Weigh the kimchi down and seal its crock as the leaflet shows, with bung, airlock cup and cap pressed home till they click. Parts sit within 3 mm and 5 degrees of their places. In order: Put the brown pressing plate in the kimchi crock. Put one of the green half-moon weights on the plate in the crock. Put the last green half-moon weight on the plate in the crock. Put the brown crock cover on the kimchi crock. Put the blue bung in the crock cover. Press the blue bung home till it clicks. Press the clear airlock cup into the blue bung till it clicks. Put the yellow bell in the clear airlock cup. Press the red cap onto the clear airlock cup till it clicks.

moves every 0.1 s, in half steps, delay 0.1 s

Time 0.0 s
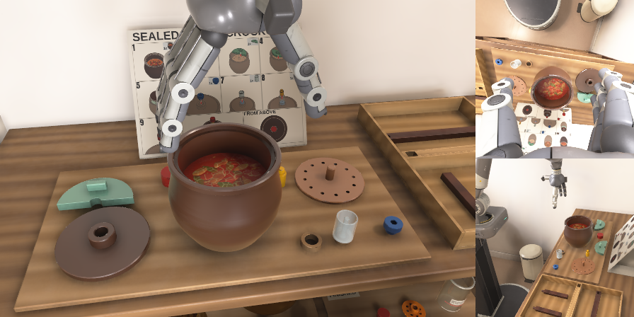C538 R501557344500600500403500476153t500408676i530590678m500590678r470590678e570450284

hold
Ri500503499r500503499
Ri500513494r500513494
Ri500520490r500520490
Ri500528482r500528482
Ri500522485r500522485
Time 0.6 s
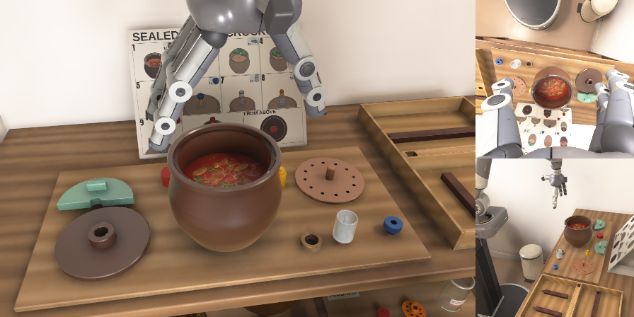C538 R501557344500600500403500476153t500408676i530605672m500590678r470605672e570450284

Ri500515489r500515489
Ri500508494r500508494
hold
hold
B505500500
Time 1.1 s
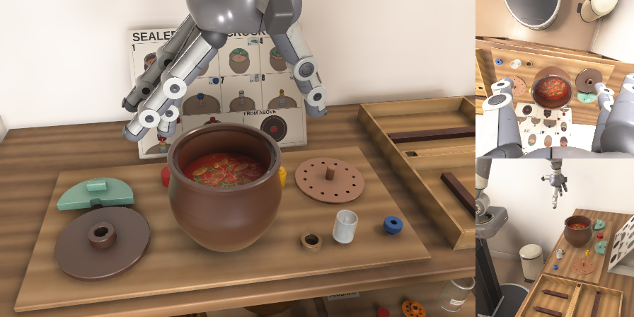C538 R501557344500600500403500476153t500407676i530624657m500590678r470624657e570450284

B518500500
B534500500
B543500500
B543500500
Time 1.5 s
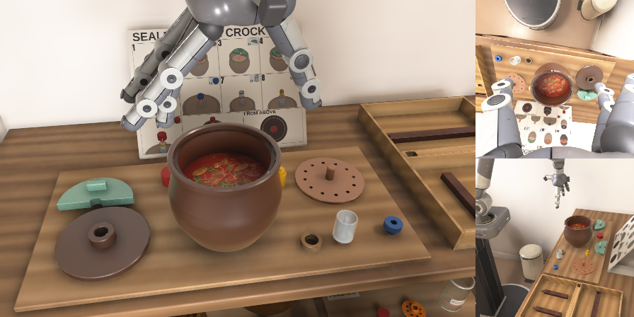C538 R499556350500600501403500476153t500407676i530625657m500590678r470625657e568450291

B533500500
B517500500
hold
hold
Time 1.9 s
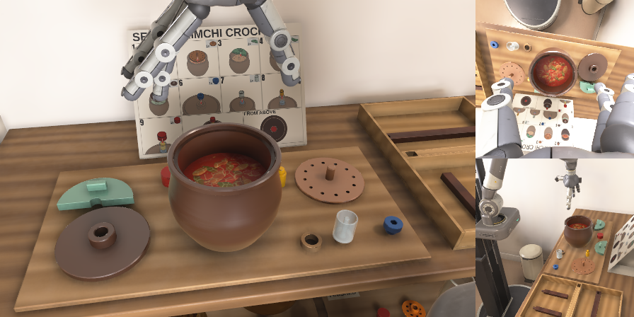C538 R495557366500600500403500477153t500407676i530625657m500590678r470625657e564450305

hold
hold
hold
hold
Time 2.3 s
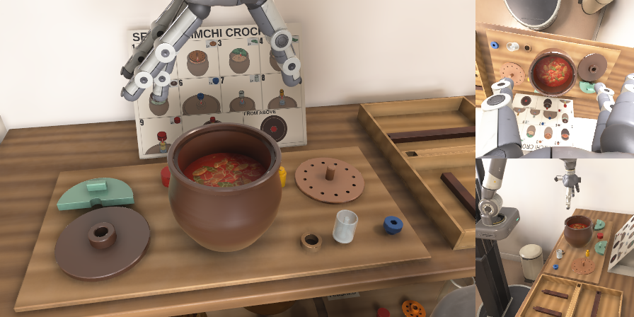C538 R496557365500600500403500477153t500407676i530625657m500590678r470625657e565450305

R515514509t500502500m500499500
R530530526500502500500t500510500m500490500
R547546541500510500500t500512500m500488500
R557554547500522500500t500511499m500489499
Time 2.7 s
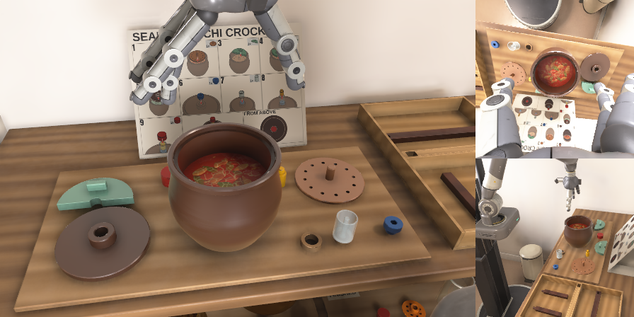C538 R499560367500600500403500477153t500411676i530625657m500587679r470625657e565450306

R560558546500532500500t500509499m500490499
R561558549500538500500t500507500m500489500
R562558550502544501500t500507500m500488500
R562560550502548501500t500506500m500488500
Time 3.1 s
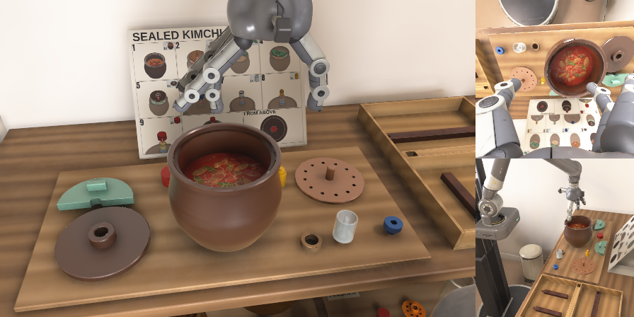C538 R511572378500600499400500499126t500423676i530625657m500572678r470625657e566453313

R562560550500548500500t500507500m500488500
R562560550501546498500t500507500m500488500
R561560549501544498500t500508499m500488500
R562558548502540501500t500509499m500488500
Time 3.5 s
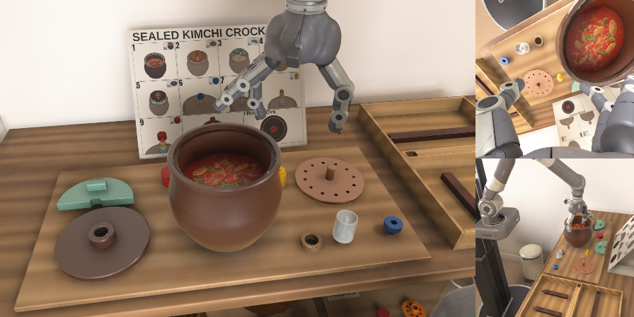C538 R525586389500600499406500535105t500430676i530625657m500558678r470625657e566457322

R561560549502532501500t500509500m500488500
R561562549503524500500t500509500m500488500
R557566547t500510500m500488500
R553570543500502500500t500510500m500488500
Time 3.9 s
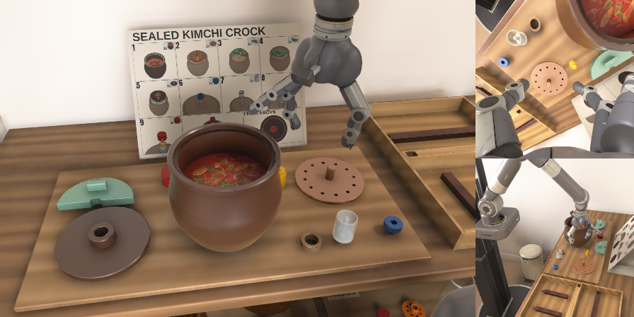C538 R539599400500600500419500558081t500440676i530625657m500544678r470625657e567464333

R546572538t500510500m500495500
R537574531t500512500m500495500
R522564517503500500500t500512500
R511548509t500512500
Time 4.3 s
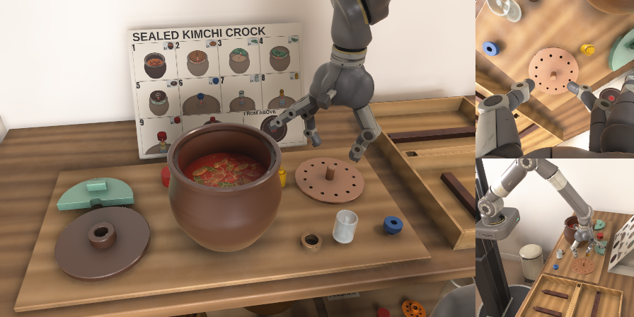C538 R549616409500600499419501559061t500451676i530625657m500534678r470625657e569474345

R503524502t500512500
Rt500507499i500498502m500487497r500498502
Rt500503500i500499500m500499500r500499500
Rt500506499m500493499
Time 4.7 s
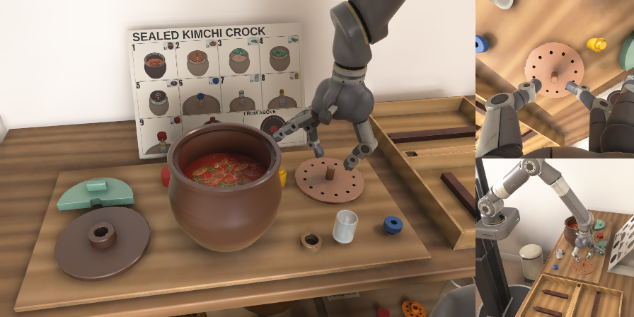C538 R550622410500600500420500560044t500463676i530625657m500530678r470625657e569478348

R500502500t500504500i500501499m500499501r500501499
R500512500t500505500m500497501
R498522499t500504500m500497501
R498528499t500504500i500503497m500496500r500503497
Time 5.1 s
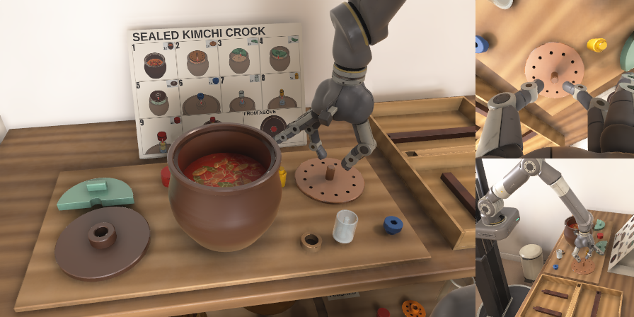C538 R550623410500600500420500559034t500468675i530622660m500525678r470622660e569479349

R500530500t500504500m500495500
R500526500t500504500m500495500
R500518500t500504500m500495500
Rt500504500m500495500
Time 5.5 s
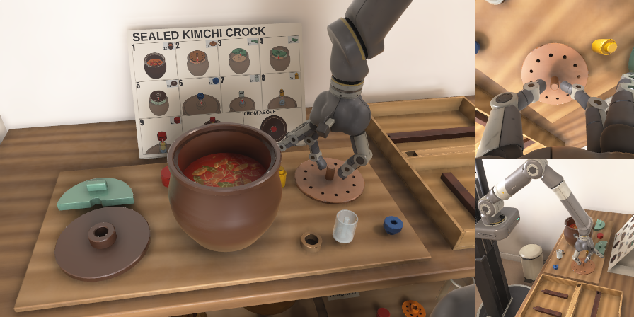C538 R550629410500600500420500560025t500472675i530621660m500520678r470621660e568482352

Rt500504500m500495500
Rt500504500m500499500
Rt500504501m500501500
Rt500504501
Rt500502499m500493498
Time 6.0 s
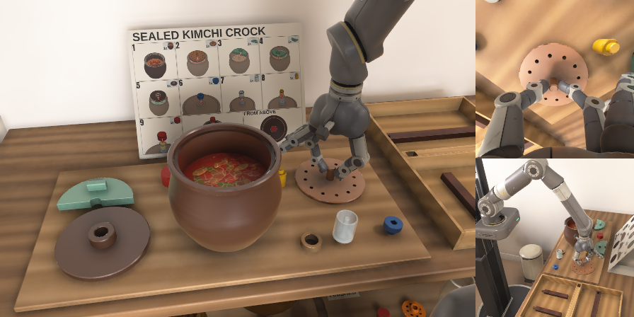C538 R550630410500600500420500559017t500478676i530621660m500518678r470621660e568483352

Rt500508496i500500499m500482493r500500499
Rt500515493i500497503m500472487r500497503
Rt500517492i500493505m500472486r500493505
Rt500518493i500493505r500493505
Ri500493505m500473487r500493505
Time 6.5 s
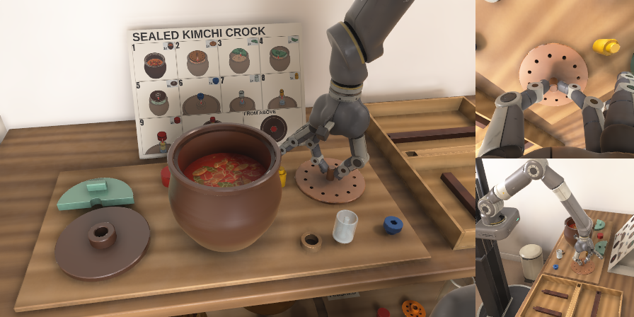C538 R550631410500600500420500559012t500479675i530615665m500514677r470615665e568483352

Ri500492505r500492505
Ri500492505r500492505
hold
Ri500493504r500493504
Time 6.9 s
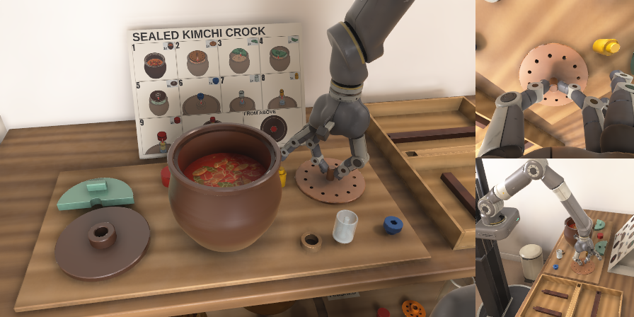C538 R550631410500600500420500559012t500479675i530606671m500514677r470606671e568483352

hold
hold
Ri500511493r500511493
Ri500511493r500511493
Ri500511493r500511493
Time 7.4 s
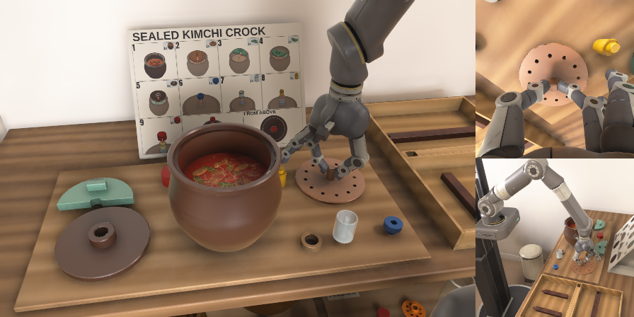C538 R550631410500600500420500559012t500479675i530602673m500514677r470602673e568483352

Ri500511492r500511492
Ri500510492r500510492
Ri500510492r500510492
Ri500509493r500509493
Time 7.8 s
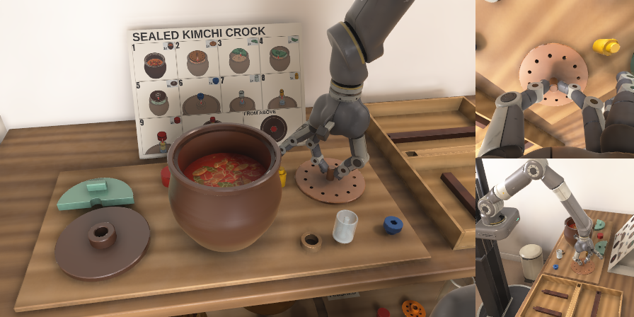C538 R550631410500600500420500559012t500479675i530617663m500514677r470617663e568483352

hold
hold
R500472500
R500442500
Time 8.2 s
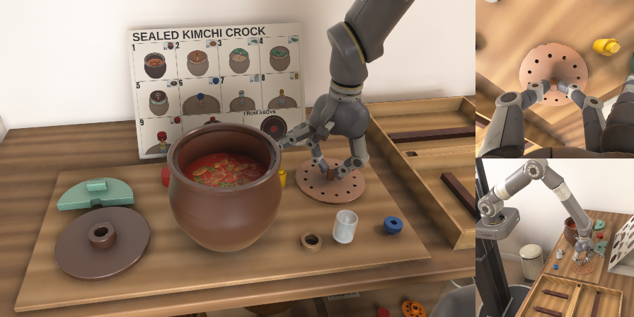C538 R550631410500600500420500559012t500479675i530626656m500514677r470626656e568483352

R500414500500508500500
R501398498500518500500
R497390500500526500500
R492390497497530500500
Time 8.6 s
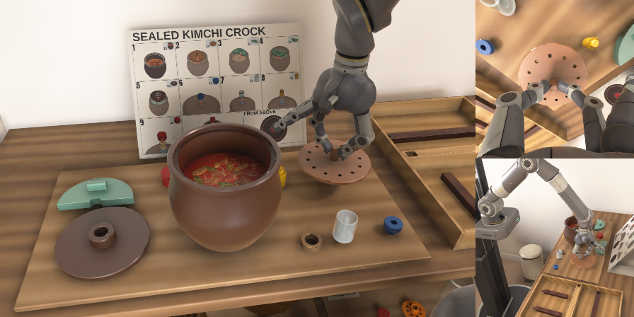C538 R550614410500600501424499564012t500479675i530626656m500514678r470626656e569473344

R480394490497534500500
R466400482498538499500
R446414469498540499500
R429432461500540500500
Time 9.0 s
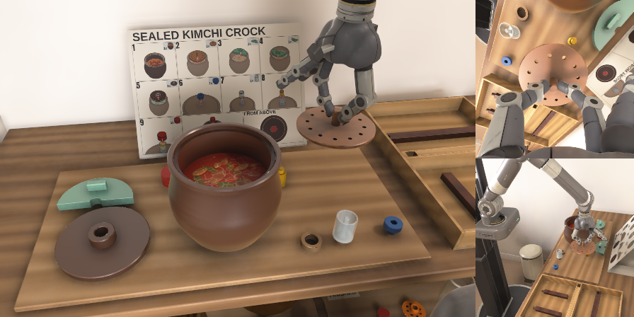C538 R546591408500600500443500582012t500479675i530626656m500514678r470626656e568463331

R419452455500542500500
R414468451498542499500
R409482448498540499500
R406488448500538500500
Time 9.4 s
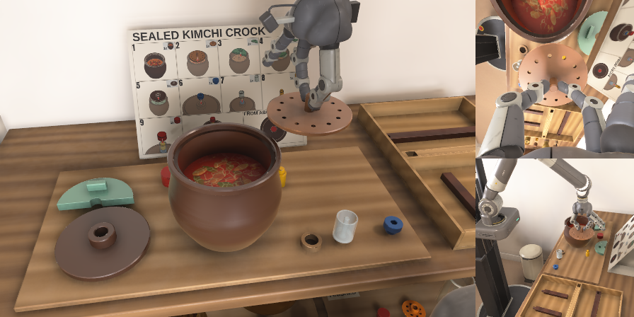C538 R529580398500600500471500596012t500479675i530626656m500514678r470626656e562458321

R406492448499536502500
R407494446499532502500
R411502449500528500500
R415510453500524500500
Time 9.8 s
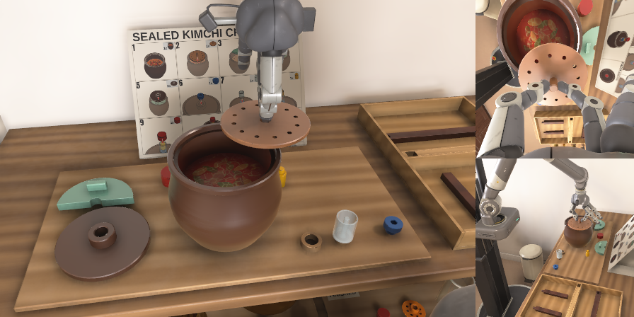C538 R508578386500600500499500600012t500479675i530626656m500514678r470626656e554457316

R437520464499514502500
R463524479
R486516492
R497504498
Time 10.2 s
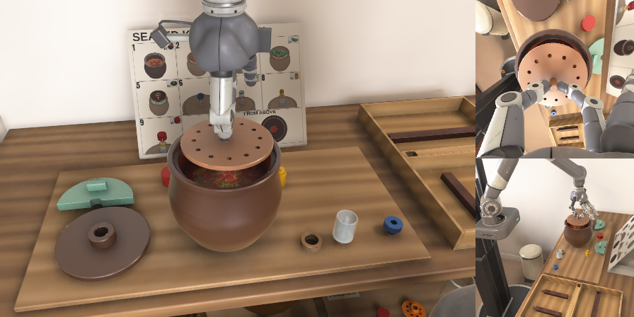C538 R494583378500600500510500599012t500479675i530626656m500514678r470626656e547459314

R501498498500500500500
hold
hold
R499502502503500500500
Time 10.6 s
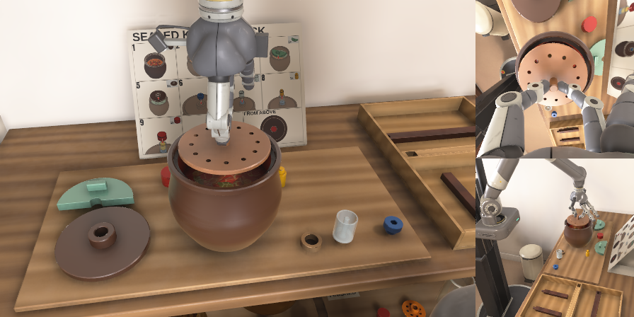C538 R494583378500600500510500599012t500479675i530626656m500514678r470626656e546460315

R499508502507500498500
R500526500
R500544500503500500500
R503554502
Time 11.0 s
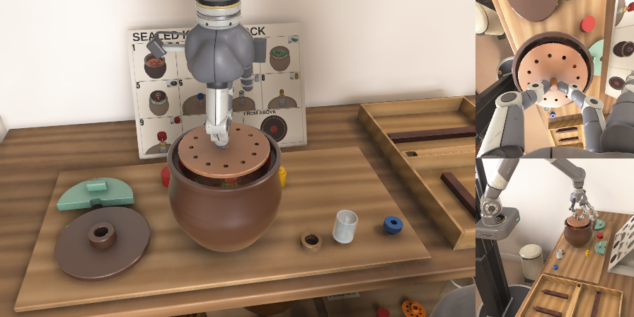C538 R493586378501600503510497599012t500479675i530626656m500514678r470626656e545460315

R502552501
R501542498
R501528498
R500516500
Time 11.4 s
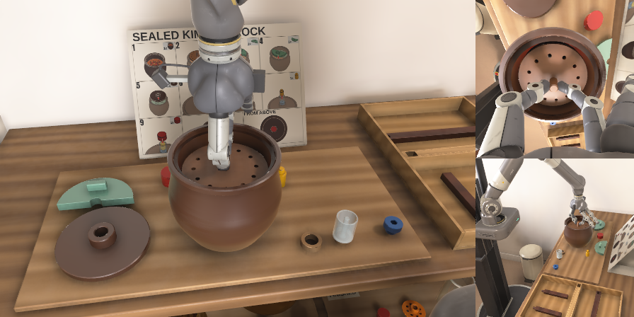C538 R493598378501600503510497599012t500479675i530626656m500514678r470626656e541464319

R500512500
R501510498
R501506498
hold
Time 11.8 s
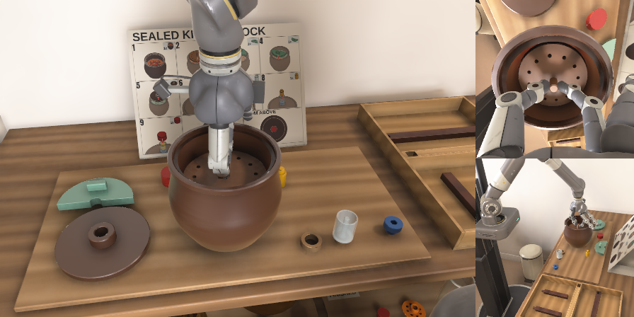C538 R493602378501600503510497599012t500479675i530626656m500514678r470626656e540466320

R502502501
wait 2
Rt500513495m500479491
R500500500t500504499m500493498
Rt500499500m500501500
Rt500498500m500502500
Rt500497500m500503500
Rt500496500m500503500
Rt500492500m500510499
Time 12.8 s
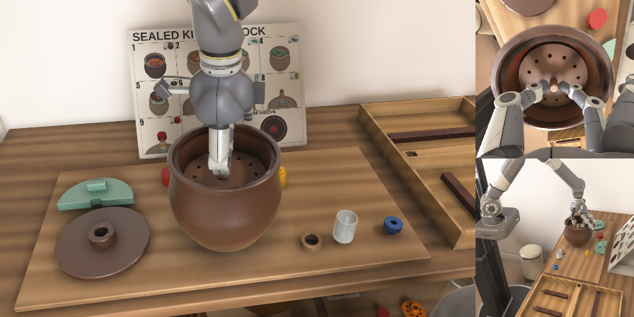C538 R494602378501600503510497599018t500477675i530626656m500517678r470626656e540466320

Rt500495500i500499501m500508499r500499501
Rt500498500m500506500
hold
R498486499t500492500m500509500
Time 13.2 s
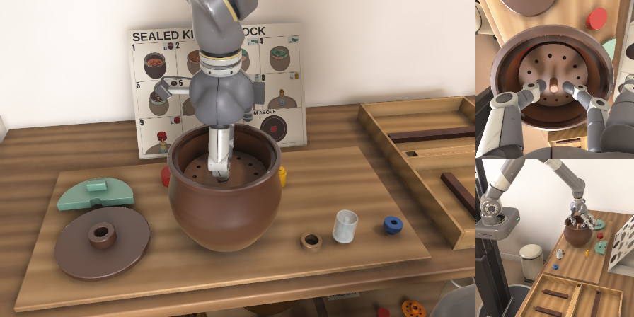C538 R494602378501600503510497599031t500472675i530625657m500525678r470625657e540466320

R497464500t500484500m500517500
R484444505500506500500
R461434511500516503500t500489500
R437444520501528506500
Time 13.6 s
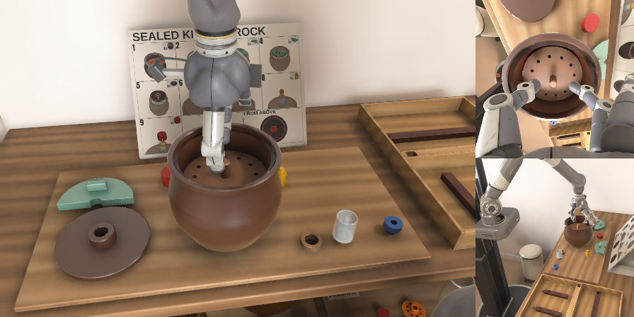C538 R491593379500600503514497599058t500459676i530625657m500540678r470625657e541464318

R419468523500536507500
R408494525501542508500
R404510527503546510500
R405518525504548511500
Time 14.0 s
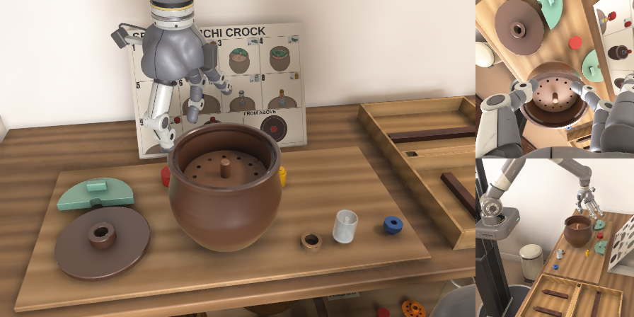C538 R473587384496600505542497591063t500456676i530625657m500542678r470625657e535468318

R406522526505550509500
R406526526507552510500
R406528526508552509500
R410534524508550509500
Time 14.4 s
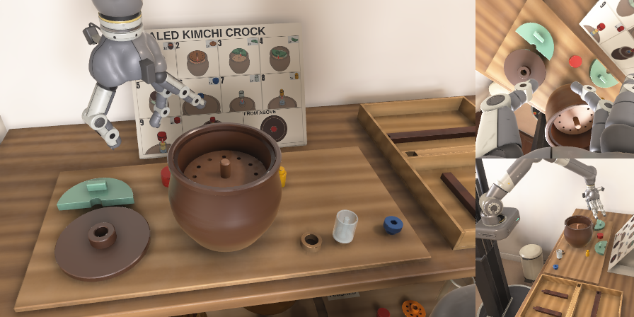C538 R452592390493599510574499568064t500456676i530625657m500542678r470625657e521480319

R413542524511550509500
R422554523512548507500
R428568518510544507500
R443580515508540506500
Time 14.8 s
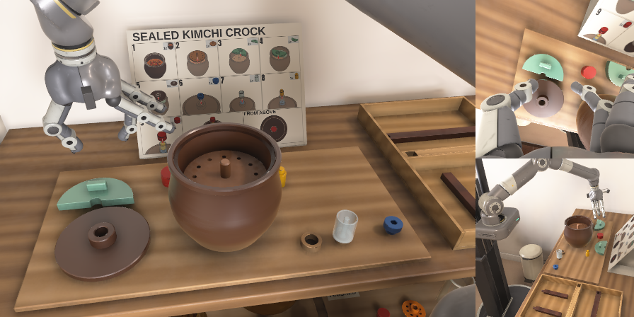C538 R433602395494598519593499536064t500456676i530625657m500542678r470625657e507498318

R463586512509534505500
R478580509508524503500
R489562504
R498540503502502501500
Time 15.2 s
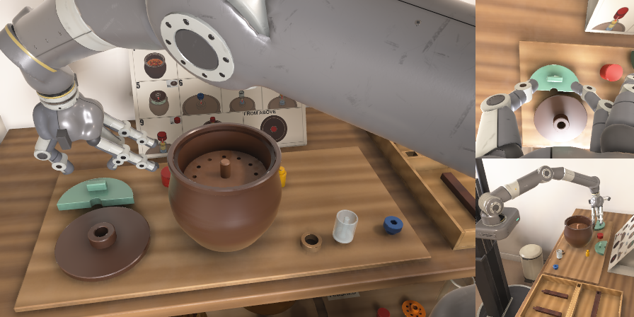C538 R425620397497597525599500514064t500456676i530625657m500542678r470625657e499519319

R502516501502500501500
R502502501
hold
hold
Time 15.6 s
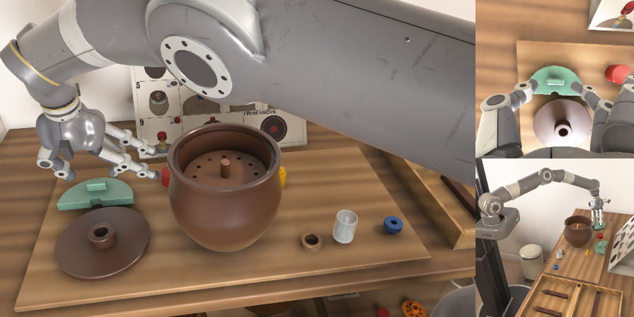C538 R425623397496597525599500514064t500456676i530625657m500542678r470625657e498522319

hold
R504508501t500504500m500496500
R506516502t500505500m500495500
R503524502
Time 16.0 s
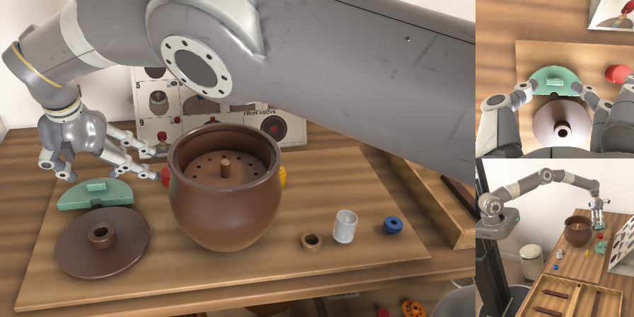C538 R426625397496597525599500514061t500457676i530625657m500541678r470625657e498522319

R502524501t500505500m500495500
R501522498t500505500m500495500
R501514498m500495500
R500506500t500505500m500495500
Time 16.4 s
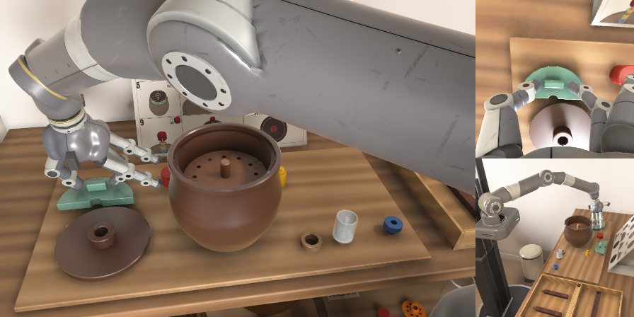C538 R426630397496597525599500514050t500462676i530625657m500535678r470625657e498525319

Rt500505500m500495500
Rt500505500m500495500
Rt500505500m500495500
Rt500505500m500496500
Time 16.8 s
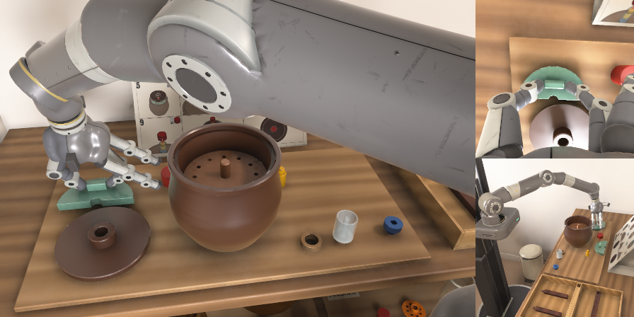C538 R426630397496597525599500514039t500467676i530625657m500529678r470625657e498526320

Rt500501500m500499500
Rt500507498i500498502m500489497r500498502
Rt500513495i500494505m500478492r500494505
Rt500519493i500491507m500471488r500491507
Rt500518494i500492507m500472489r500492507
Rt500519494i500492506m500471489r500492506
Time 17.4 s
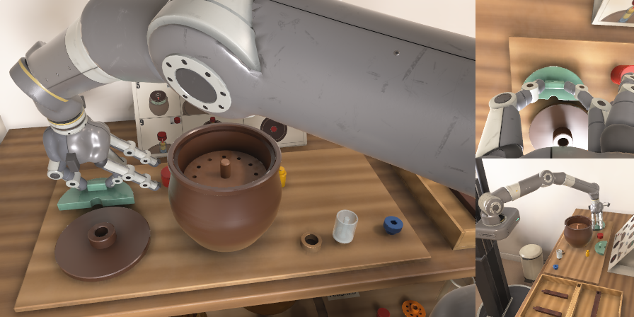C538 R426630397496597525599500514034t500470675i530619662m500527677r470619662e498526320

Ri500492506r500492506
Ri500506495r500506495
hold
hold
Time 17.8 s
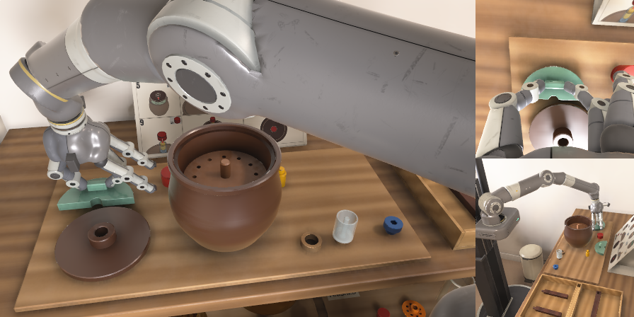C538 R426630397496597525599500514034t500470675i530612667m500527677r470612667e498526320

Ri500508493r500508493
Ri500506494r500506494
hold
hold
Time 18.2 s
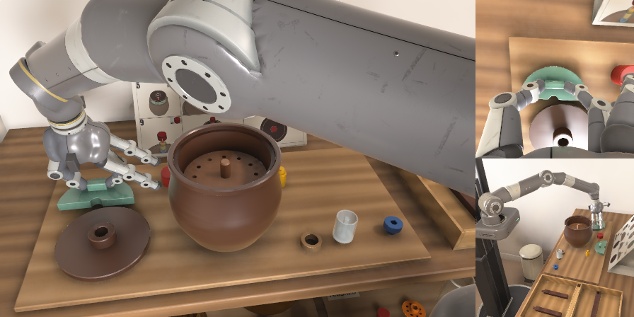C538 R426630397496597525599500514034t500470675i530624658m500527677r470624658e498526320

hold
hold
hold
R500472500
R500442500
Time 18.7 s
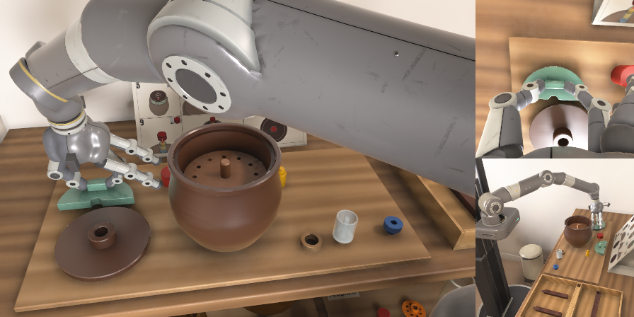C538 R426630397497597525599500514034t500470675i530626655m500527677r470626655e498526320

R500412500
R504396498
R504388498
R510388497
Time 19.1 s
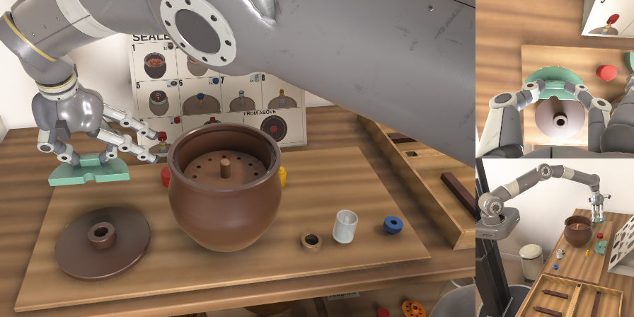C538 R426611398496597526599500514034t500470675i530626655m500527677r470626655e499515318

R526396495
R542402495
R564416489
R582434485
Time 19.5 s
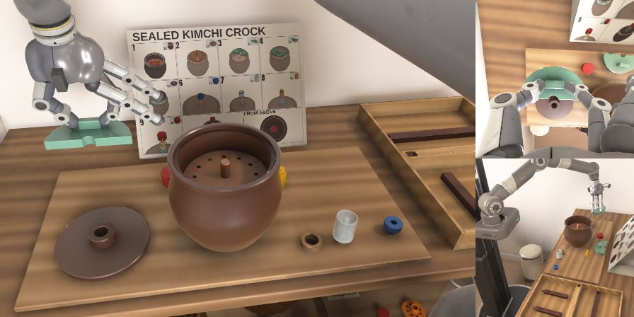C538 R433589396496597526599501514034t500470675i530626655m500527677r470626655e504499313

R596456483
R603474484
R606488483
R605494482
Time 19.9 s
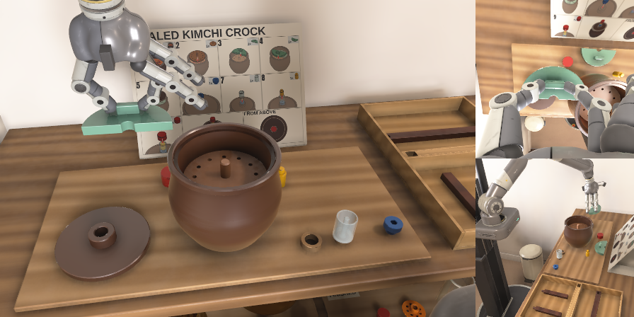C538 R454581393495597526599501514034t500470675i530626655m500527677r470626655e515478306

R605496482
R606496483
R605500482
R599504483
